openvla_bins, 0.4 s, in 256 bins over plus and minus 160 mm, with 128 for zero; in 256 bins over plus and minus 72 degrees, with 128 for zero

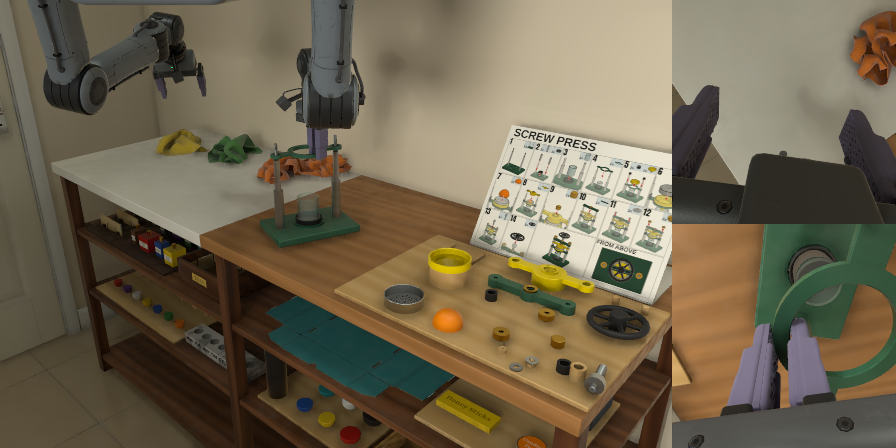R -43 -171 1471, 2 92 40, -70 -27 66, 13. L -408 -357 1649, -1 53 85, 100 -7 5, 94. Base. Camera 648, -2 -92 -40

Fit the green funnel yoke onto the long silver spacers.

128 151 138 128 128 128 0 128 128 128 128 128 128 255 128 128 128
